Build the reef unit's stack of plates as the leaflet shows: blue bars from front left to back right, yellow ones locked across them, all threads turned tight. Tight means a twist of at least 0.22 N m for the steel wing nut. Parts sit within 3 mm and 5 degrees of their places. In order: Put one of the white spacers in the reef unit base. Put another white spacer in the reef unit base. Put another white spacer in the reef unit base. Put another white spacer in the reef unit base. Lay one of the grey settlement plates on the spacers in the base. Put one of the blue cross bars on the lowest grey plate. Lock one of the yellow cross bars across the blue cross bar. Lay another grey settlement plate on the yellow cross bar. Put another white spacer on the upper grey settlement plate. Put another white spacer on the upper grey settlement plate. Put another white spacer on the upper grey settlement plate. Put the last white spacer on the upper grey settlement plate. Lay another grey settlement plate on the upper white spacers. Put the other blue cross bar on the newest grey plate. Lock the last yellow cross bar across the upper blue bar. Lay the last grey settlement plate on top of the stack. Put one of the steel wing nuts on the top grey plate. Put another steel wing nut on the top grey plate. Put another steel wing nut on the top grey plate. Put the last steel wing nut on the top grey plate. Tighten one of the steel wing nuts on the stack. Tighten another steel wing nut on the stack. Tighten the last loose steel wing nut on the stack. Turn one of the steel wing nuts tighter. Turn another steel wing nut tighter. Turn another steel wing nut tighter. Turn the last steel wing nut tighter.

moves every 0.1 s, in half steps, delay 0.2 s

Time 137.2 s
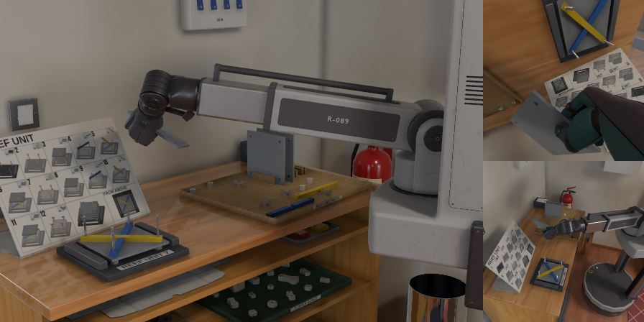C515 R445592667508515599444583492000t516541621i524555621m507555623r492528570l484529562e479564615

R491554401520452471500
R493556399520452473500
R497558400520452473500
R497560404520454473500
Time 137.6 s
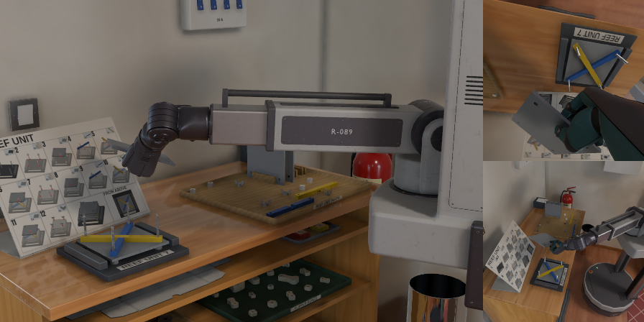C515 R440605641468502595473596488000t516541621i524555621m507555623r492528570l484529562e485576597

R498558418520460477500
R496556440513470483500
R497548466507482490500
R499528488502492496500
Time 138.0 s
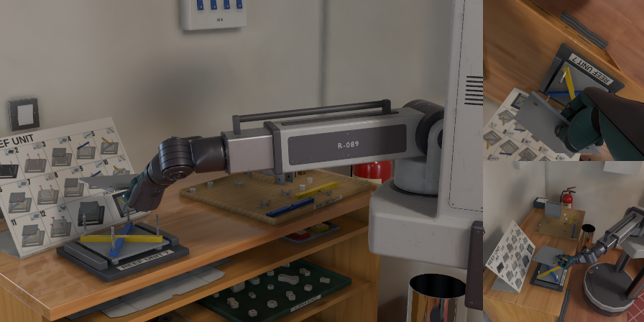C515 R438618619438498578495600499000t516540621i524555621m507555622r492528570l484529562e493588583

hold
hold
hold
hold
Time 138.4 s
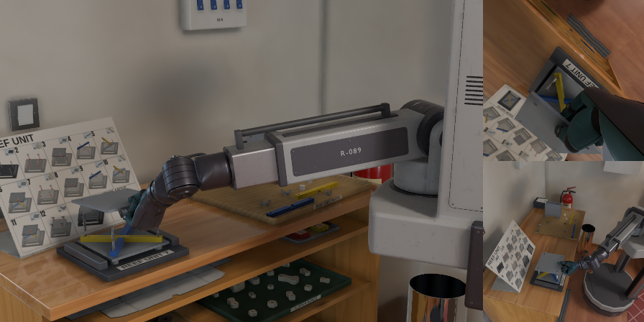C515 R438625614431498573499600502000t516540621i524555621m507555622r492528570l484529562e494594580

hold
R500498506
hold
hold
hold
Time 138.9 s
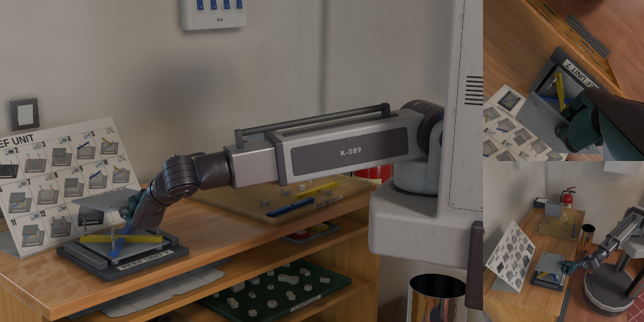C515 R438625614431498573499600502000t516540621i524555621m507555622r492528570l484529562e494594580

R502512502504500498500
R504526502506500498500
R502528502506502498500
R500522500
